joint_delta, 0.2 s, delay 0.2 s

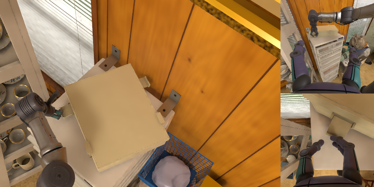R joints 76 24 112 52 47 85 -24, 509 -237 45, 31 -28 -91, -66 -75 0, 14, tips 0 -12 96, 8 11 97, -8 15 98. L joints 118 69 40 134 52 -22 -72, 284 71 161, 28 -96 -7, -95 -27 -14, 83, tips 0 50 96, 8 -49 97, -8 -49 97. Torso joints 536. Camera 58 -374 1032, 45 -14 -88, -10 -99 10

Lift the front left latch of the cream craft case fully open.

R497498499494500493499499t500499500i500501500m500496499 L499499501499501500499500
